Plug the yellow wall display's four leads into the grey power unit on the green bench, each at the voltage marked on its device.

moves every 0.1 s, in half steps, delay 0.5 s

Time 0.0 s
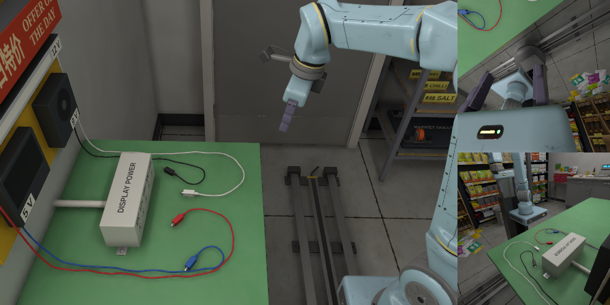C544 R535634421484599501534505594072e587566354

hold
R498500500500496500500
R496502500502488500500
R490504498504476502500
R484504497506462502500
R480504497508450502500
R474506497510440504500
R474508497510436504500
R474508497512436503500
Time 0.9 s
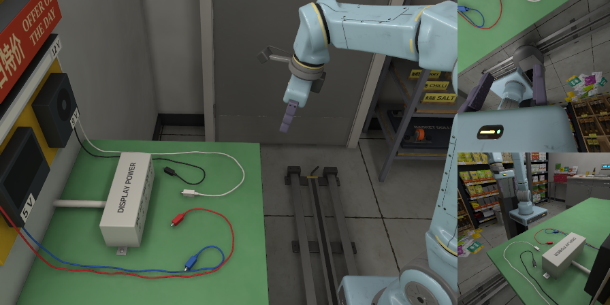C544 R535635421484599501528504596072e586566354

R472506497512436505500
R472506497512436505500
R474506497514436503500
R474506495514436503500
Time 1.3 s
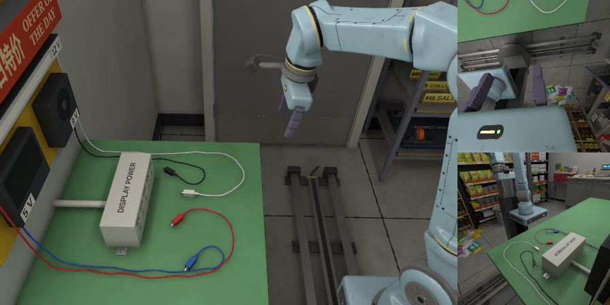C544 R530636420481598500488498599072e585567355

R474506497514438503500
R474508497514438505500
R474508497514436505500
R474506497516436505500
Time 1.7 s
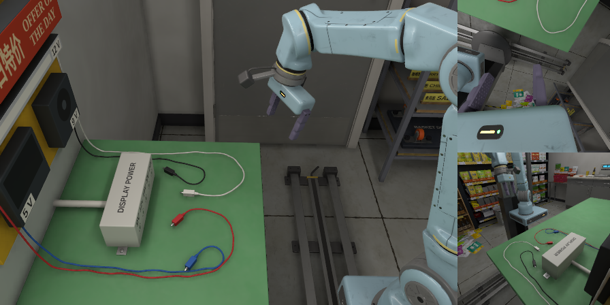C544 R524637420478598499443488582072e584567358

R474506497516438505500
R474506495516438505500
R474508497516438503500e499504518
R474506497518436505500
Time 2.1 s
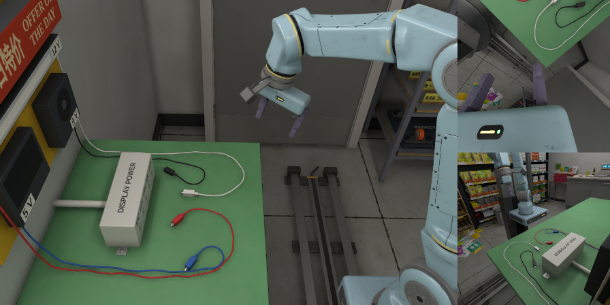C544 R518639419475597498413478544072e582568360

R474506497518440505500
R472506495518438505500
R472506497520438505500
R476506497520438507500
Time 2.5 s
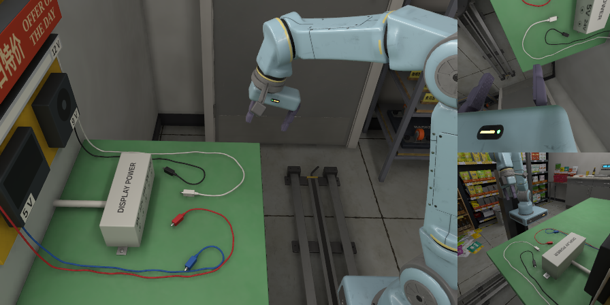C544 R512640418472596497404472496072e581569362

R474508495518440507500
R474508497520440505500
R474506497522438505500
R474506497520440507500
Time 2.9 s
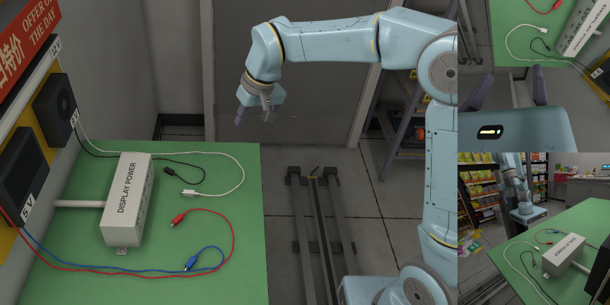C544 R506642417470595497419473448072e580570366

R476506497520442507500
R478506497520446505500
R480504497518454505500
R484504499514464503500e503508518
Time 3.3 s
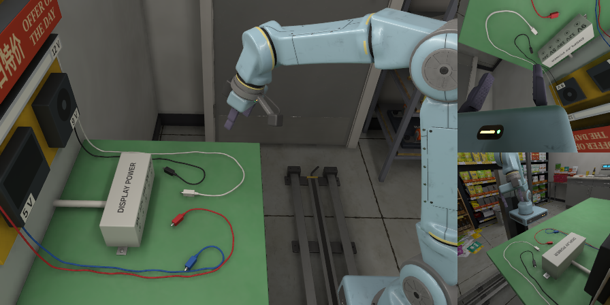C544 R500643417467594497453480414072e578571369

R490502498510474504500
R494502500506484502500
R496502498502492502500
hold
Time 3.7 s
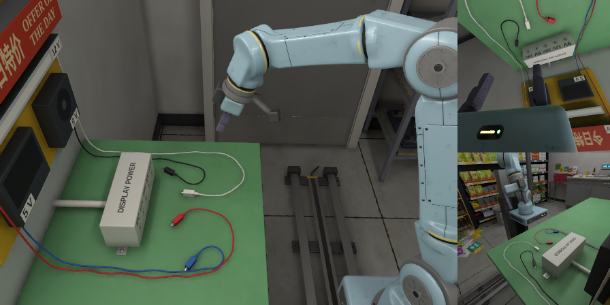C544 R495644416464593496494493400072e578573373

hold
hold
R494512496500494498500
R486530491500486498500
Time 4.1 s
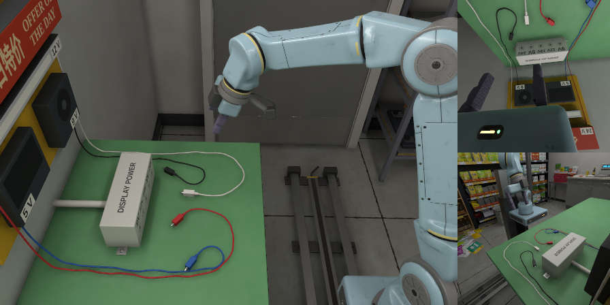C544 R493645416463593496512500401072e578574376

R477552483500476500500
R473566475502468500460
R469574474502464498460
R467574474500466498460
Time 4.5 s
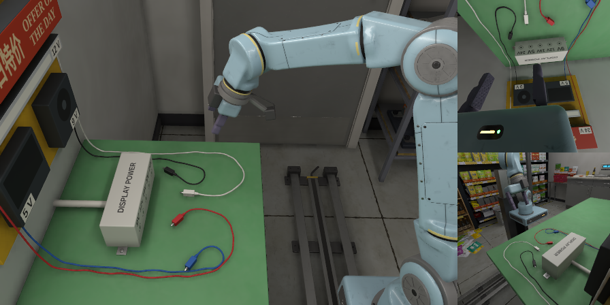C544 R493645415463593495513500401072e578574376

R467574474500464498462
R469572474502464498500
R471572473502466500500
R471574475502466500500
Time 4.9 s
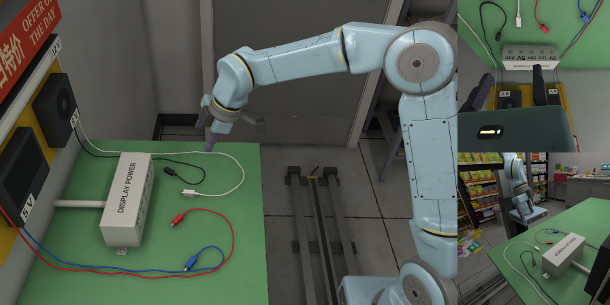C544 R488657411465593489532501405067e574578382

R471568477500468498500
R475560479500470498500
R483544485502480500500
R490528491502488500500
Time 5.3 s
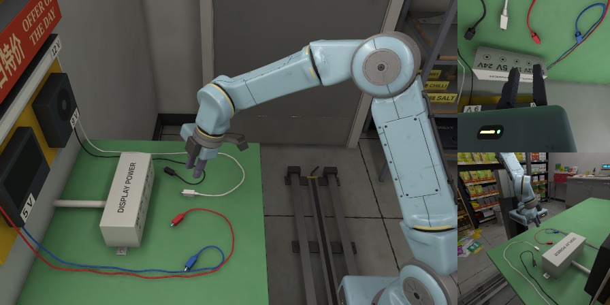C544 R481674405471594481557501418024e565587392

R496512496500494500500
hold
R500498500
hold
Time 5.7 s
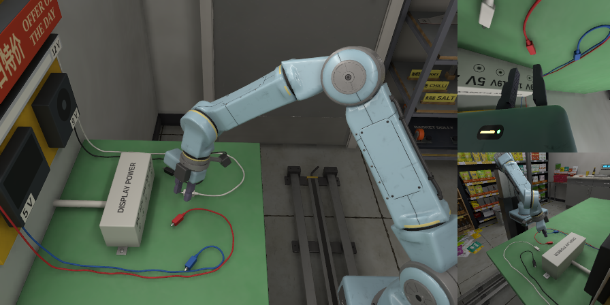C544 R475688401477594475575500434024e556597399

hold
R498510496
R498524492
R495538486500498500500
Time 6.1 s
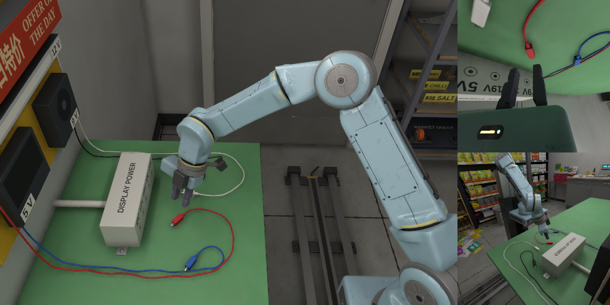C544 R474690400478594474577500436024e553600400

R495544484
R493540486
R492528492
R492520496
R494514500
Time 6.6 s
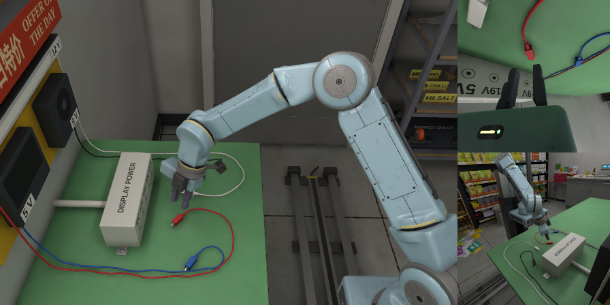C544 R474693399478594474577500436024e552601400

R496508500
R498502500
hold
R500500500498500500476
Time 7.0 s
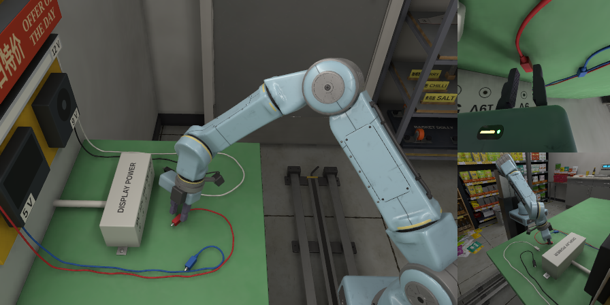C544 R472701396479594474578500437024e548605401

R500500500
hold
hold
hold
